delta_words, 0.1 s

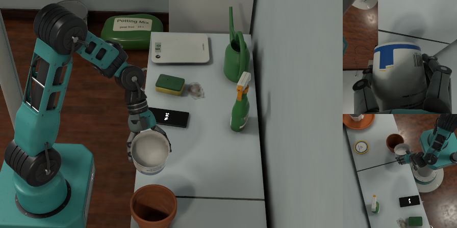R -64 1284 1059, 24 83 -51, 95 -9 31, 94, tips 0 -58 122, 19 48 123, 0 50 123, -19 53 124. Camera 1449, 0 73 69, 100 0 0

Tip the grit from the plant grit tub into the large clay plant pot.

R right 1 up 3 near 1 tipaway 3 cw 1 close 14t500533502i500482500m500478500r500485502
